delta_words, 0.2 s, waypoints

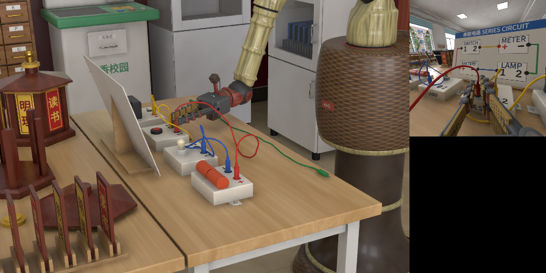R -90 556 1662, -68 7 -73, -73 -1 68, 12. Camera 1407, -1 35 94, 100 3 0

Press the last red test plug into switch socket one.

R down 11 tipaway 1 tipright 1 close 12
